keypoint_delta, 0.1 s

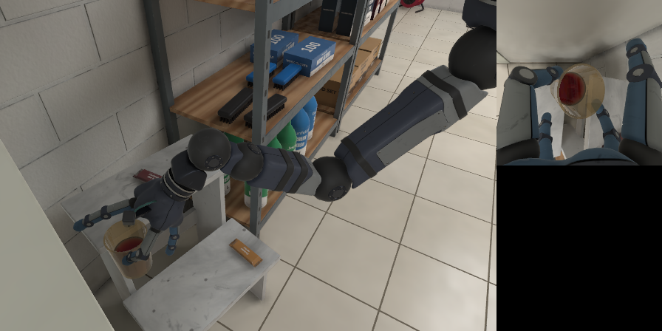R -222 524 384, -65 74 -17, -26 0 97, 71, tips 0 -44 146, 92 0 145, 0 43 146, -93 0 144. Base. Camera 1087, 1 66 75, 100 -1 0

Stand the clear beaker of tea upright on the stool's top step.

R494475505495500516505500489t500513497i500500500m501483496r500500500 B500500500
